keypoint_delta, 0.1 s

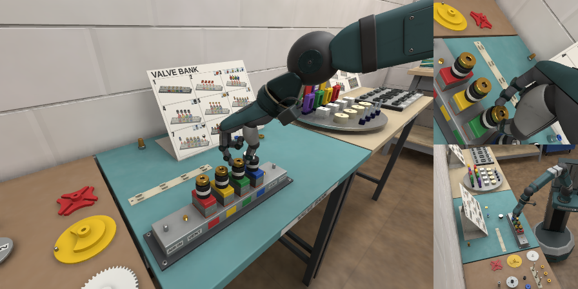R 41 242 375, 1 100 0, -87 0 50, 5, tips 3 32 123, 22 58 124, 7 45 70. Base. Camera 360, -1 47 88, 100 2 0

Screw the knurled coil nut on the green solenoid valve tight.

R502499502503500497495500502t505497500i500504499m500500499 B500500500
